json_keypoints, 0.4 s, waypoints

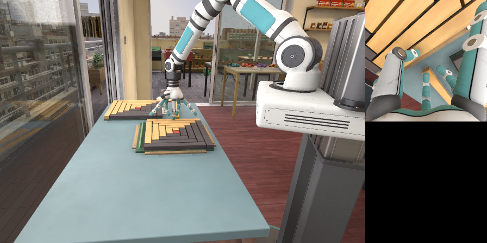R 564 -216 42, -1 3 -100, 42 -91 -3, 52, tips 0 -35 149, 113 -37 129, 20 27 146, -20 27 147, -112 -36 129. Base. Camera 192 819 424, 27 -89 -36, -95 -30 3
{"arm": {"points": [565.5, -219.9, 161.7, 549.0, -183.4, 43.0, 578.9, -248.9, 40.5], "thumb": [0.0, -34.7, 149.1], "index": [112.8, -36.7, 129.3], "middle": [19.6, 27.3, 146.2], "ring": [-19.9, 27.4, 146.6], "little": [-112.3, -36.4, 129.3]}, "base": [0.0, 0.0, 0.000]}

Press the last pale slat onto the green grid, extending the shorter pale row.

{"arm": {"points": [568.0, -232.6, 187.3, 548.4, -201.8, 67.4, 587.2, -262.6, 67.1], "thumb": [0.0, -34.0, 146.6], "index": [112.0, -36.6, 130.0], "middle": [19.5, 27.5, 146.2], "ring": [-19.5, 27.7, 146.8], "little": [-112.4, -36.4, 129.2]}, "base": [0.1, -0.1, 0.000]}
